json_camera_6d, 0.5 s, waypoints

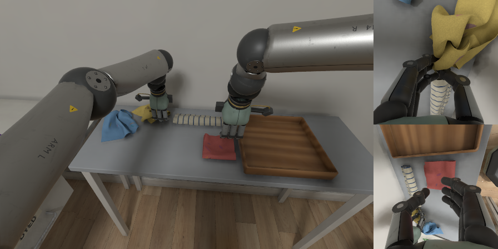R 142 10 606, 3 49 87, -8 87 -49, 24, tips 0 -22 145, 23 19 146, 0 20 147, -23 20 147. L -109 -35 822, 1 62 78, 10 -78 62, 0, tips 0 7 145, 23 1 144, 0 -10 149, -23 2 144. Base. Camera 550, 0 -75 -66
{"right": {"position": [0.142, 0.010, 0.606], "rotation": [0.996, 0.059, -0.068, -0.085, 0.870, -0.485], "gripper": 0.024, "thumb": [0.000, -0.022, 0.145], "index": [0.023, 0.019, 0.146], "middle": [0.000, 0.020, 0.147], "ring": [-0.023, 0.020, 0.147]}, "left": {"position": [-0.109, -0.035, 0.822], "rotation": [-0.995, -0.076, 0.069, 0.102, -0.781, 0.616], "gripper": 0.000, "thumb": [0.000, 0.007, 0.145], "index": [0.023, 0.001, 0.144], "middle": [0.000, -0.010, 0.149], "ring": [-0.023, 0.002, 0.144]}, "base": [0.000, 0.000, 0.000]}

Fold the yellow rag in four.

{"right": {"position": [0.142, 0.010, 0.606], "rotation": [0.996, 0.060, -0.068, -0.085, 0.870, -0.485], "gripper": 0.025, "thumb": [0.000, -0.022, 0.145], "index": [0.023, 0.019, 0.146], "middle": [0.000, 0.020, 0.146], "ring": [-0.023, 0.019, 0.147]}, "left": {"position": [-0.113, -0.051, 0.774], "rotation": [-0.995, -0.075, 0.063, 0.098, -0.810, 0.578], "gripper": 0.000, "thumb": [0.000, -0.008, 0.138], "index": [0.023, 0.001, 0.144], "middle": [0.000, 0.005, 0.143], "ring": [-0.023, 0.002, 0.143]}, "base": [-0.001, 0.001, 0.000]}
